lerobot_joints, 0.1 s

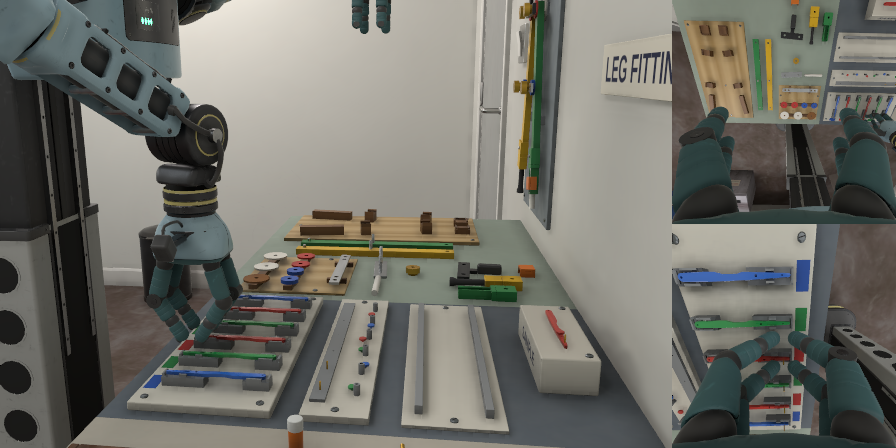R joints 69 79 -118 132 50 -60 -114, 261 -282 36, -1 0 -100, -100 1 1, 8, tips 19 -12 131, 19 12 131, -19 12 131, -19 -12 131. L joints 115 39 -92 102 -68 99 -25, 434 125 400, 0 0 -100, 0 -100 0, 112, tips 19 66 131, 19 -66 131, -19 -66 131, -19 66 131. Torso joints 790. Base. Camera 515 -957 316, -13 97 -23, 99 13 -1
{"right_j1.pos": 68.7, "right_j2.pos": 79.2, "right_j3.pos": -118.0, "right_j4.pos": 132.1, "right_j5.pos": 49.8, "right_j6.pos": -59.6, "right_j7.pos": -113.6, "right_grip.pos": 7, "right_thumb_x.pos": 18.7, "right_thumb_y.pos": -11.8, "right_thumb_z.pos": 131.2, "right_index_x.pos": 18.6, "right_index_y.pos": 12.0, "right_index_z.pos": 131.3, "right_middle_x.pos": -18.6, "right_middle_y.pos": 11.8, "right_middle_z.pos": 131.0, "right_ring_x.pos": -18.6, "right_ring_y.pos": -12.2, "right_ring_z.pos": 131.3, "left_j1.pos": 114.6, "left_j2.pos": 38.7, "left_j3.pos": -92.1, "left_j4.pos": 102.2, "left_j5.pos": -68.3, "left_j6.pos": 98.8, "left_j7.pos": -25.1, "left_grip.pos": 100, "left_thumb_x.pos": 18.6, "left_thumb_y.pos": 66.1, "left_thumb_z.pos": 131.0, "left_index_x.pos": 18.6, "left_index_y.pos": -66.1, "left_index_z.pos": 131.0, "left_middle_x.pos": -18.6, "left_middle_y.pos": -66.1, "left_middle_z.pos": 131.0, "left_ring_x.pos": -18.6, "left_ring_y.pos": 66.1, "left_ring_z.pos": 131.0, "t1.pos": 790.4, "forward.pos": 0.0, "left.pos": 0.0, "turn_left.pos": 0.0}

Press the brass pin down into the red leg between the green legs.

{"right_j1.pos": 68.5, "right_j2.pos": 81.3, "right_j3.pos": -118.2, "right_j4.pos": 134.7, "right_j5.pos": 48.7, "right_j6.pos": -60.3, "right_j7.pos": -113.4, "right_grip.pos": 7, "right_thumb_x.pos": 18.7, "right_thumb_y.pos": -11.4, "right_thumb_z.pos": 131.5, "right_index_x.pos": 18.6, "right_index_y.pos": 12.0, "right_index_z.pos": 131.5, "right_middle_x.pos": -18.6, "right_middle_y.pos": 11.4, "right_middle_z.pos": 131.1, "right_ring_x.pos": -18.6, "right_ring_y.pos": -12.8, "right_ring_z.pos": 131.4, "left_j1.pos": 114.6, "left_j2.pos": 38.7, "left_j3.pos": -92.1, "left_j4.pos": 102.2, "left_j5.pos": -68.3, "left_j6.pos": 98.8, "left_j7.pos": -25.1, "left_grip.pos": 100, "left_thumb_x.pos": 18.6, "left_thumb_y.pos": 66.1, "left_thumb_z.pos": 131.0, "left_index_x.pos": 18.6, "left_index_y.pos": -66.1, "left_index_z.pos": 131.0, "left_middle_x.pos": -18.6, "left_middle_y.pos": -66.1, "left_middle_z.pos": 131.0, "left_ring_x.pos": -18.6, "left_ring_y.pos": 66.1, "left_ring_z.pos": 131.0, "t1.pos": 790.4, "forward.pos": -0.1, "left.pos": 0.0, "turn_left.pos": 0.0}
